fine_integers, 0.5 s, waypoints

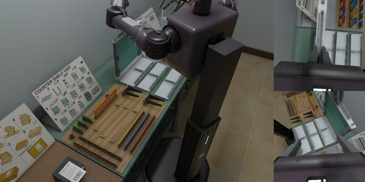R 575 -291 469, -6 64 -77, 100 10 0, 110. L 676 -31 365, 18 -42 -89, -92 -40 0, 12. Base. Camera -538 777 1137, 59 -43 -69, -59 -81 0
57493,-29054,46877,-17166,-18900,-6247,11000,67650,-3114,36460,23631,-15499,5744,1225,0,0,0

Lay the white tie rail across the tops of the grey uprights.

57522,-28969,46864,-17200,-18932,-6237,11000,67763,-3277,36469,23604,-15550,5735,0,14,-9,-1
